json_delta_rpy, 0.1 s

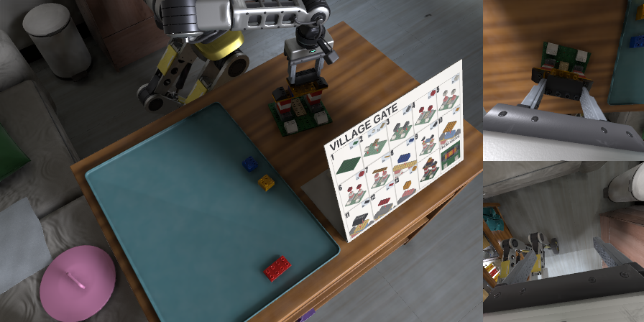R 281 -371 887, 0 0 -100, 0 -100 0, 110. L -115 537 946, 0 0 -100, 96 -28 0, 63. Base. Camera 404 1065 1735, -25 -44 -86, -83 56 -4

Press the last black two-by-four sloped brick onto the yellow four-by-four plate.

{"left": {"position": {"x": 0.3, "y": 0.3, "z": -5.8}, "grip": 0.48}}
